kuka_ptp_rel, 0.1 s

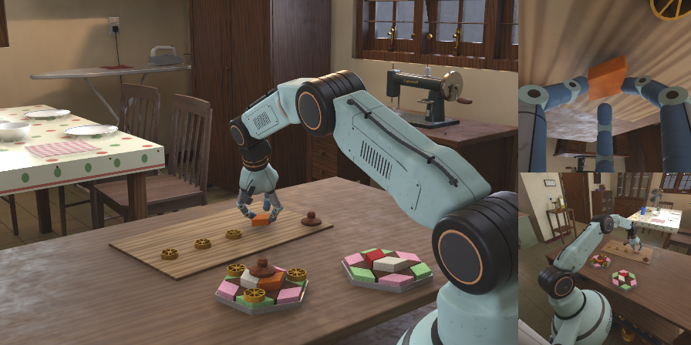R joints 114 64 54 -9 51 -6, -400 -651 47, -38 -13 -92, -18 -96 21, 34, tips 0 -28 146, 23 15 146, -17 10 144. Torso joints 154. Base. Camera 846 243 551, -78 -57 -25, -59 81 -1

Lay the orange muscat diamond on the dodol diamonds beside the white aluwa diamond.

PTP_REL {A1 0.15, A2 -3.19, A3 4.76, A4 -1.76, A5 0.73, A6 6.58}
GRIP(18.3)
